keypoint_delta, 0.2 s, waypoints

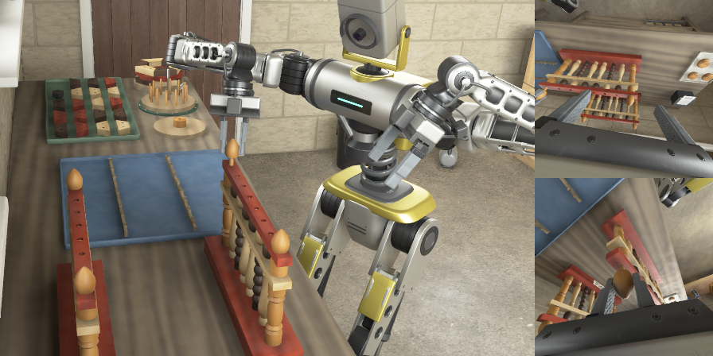R -42 629 1476, -3 93 -36, 100 0 -7, 31. L 247 523 1182, -53 85 -6, 11 0 -99, 110. Base. Camera 918, 3 43 90, 100 -6 0

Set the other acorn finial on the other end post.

R500502500531500498469500502 L500500500 B500500500
